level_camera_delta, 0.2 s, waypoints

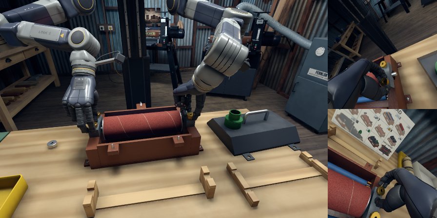R -210 281 420, 0 100 1, 6 1 -100, 33, tips 15 23 125, 24 70 126, 7 71 126, -10 40 66, -22 39 59. L 85 279 472, -1 100 1, 47 1 -88, 17, tips 19 -31 124, 24 -64 126, 6 -62 125, -10 -42 56, -22 -42 51. Base. Camera 397, 0 48 88, 100 0 0

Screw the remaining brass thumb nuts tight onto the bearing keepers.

R500501500500500500501t501499500i500500500m500500500r500500500l501501500 L500499500500511500485t496484495i499511497m500506498r500499499l500500500 B500500500
